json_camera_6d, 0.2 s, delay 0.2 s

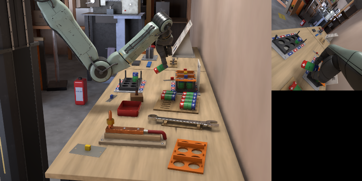R 144 -135 1554, 20 91 37, 1 -38 92, 13, tips 19 33 148, 21 77 150, 9 53 76, -13 50 68. Base. Camera 513, 0 -95 -31
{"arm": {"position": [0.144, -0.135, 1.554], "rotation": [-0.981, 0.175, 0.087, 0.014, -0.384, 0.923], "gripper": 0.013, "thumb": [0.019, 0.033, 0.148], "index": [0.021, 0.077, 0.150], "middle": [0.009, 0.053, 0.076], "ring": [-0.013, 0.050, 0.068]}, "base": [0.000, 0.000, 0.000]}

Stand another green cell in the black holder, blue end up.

{"arm": {"position": [0.090, -0.189, 1.633], "rotation": [-0.847, 0.528, 0.066, -0.146, -0.350, 0.925], "gripper": 0.000, "thumb": [0.021, 0.053, 0.143], "index": [0.024, 0.058, 0.144], "middle": [0.009, 0.054, 0.076], "ring": [-0.014, 0.052, 0.068]}, "base": [0.000, 0.000, 0.000]}
